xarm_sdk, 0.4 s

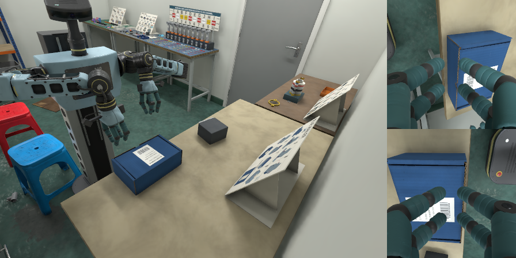R 466 -86 982, 9 8 -99, -100 0 -9, 12, tips 19 -14 131, 19 14 131, -19 14 131, -19 -14 131. L 388 130 987, 37 -14 -92, 93 0 37, 15, tips 18 16 131, 19 -16 131, -19 -16 131, -19 16 131. Base. Camera 1043 -350 1460, -52 63 -58, 74 67 7
right.set_servo_cartesian([466.2, -85.5, 981.7, -175.1, 4.6, -89.6])
right.set_gripper_position(93)
right.move_thumb(18.6, -14.0, 131.1)
right.move_index(18.6, 14.3, 131.0)
right.move_middle(-18.6, 14.5, 131.2)
right.move_ring(-18.6, -14.2, 131.0)
left.set_servo_cartesian([388.3, 130.2, 986.6, 157.9, 7.4, 86.7])
left.set_gripper_position(116)
left.move_thumb(18.4, 15.7, 131.0)
left.move_index(18.6, -15.7, 130.6)
left.move_middle(-18.6, -16.4, 131.2)
left.move_ring(-18.6, 16.3, 131.3)
base.move(0.0, 0.0, 0.0)

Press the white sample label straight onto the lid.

right.set_servo_cartesian([434.3, -160.4, 996.5, -171.9, 7.9, -89.0])
right.move_thumb(18.6, -13.7, 131.3)
right.move_index(18.6, 14.3, 131.1)
right.move_middle(-18.6, 13.8, 131.3)
right.move_ring(-18.6, -14.7, 131.8)
left.set_servo_cartesian([388.0, 129.6, 986.7, 157.9, 7.3, 86.8])
left.set_gripper_position(117)
left.move_thumb(18.1, 15.9, 130.2)
left.move_index(18.6, -16.1, 130.5)
left.move_middle(-18.6, -16.0, 131.0)
base.move(0.0, -0.1, 0.0)
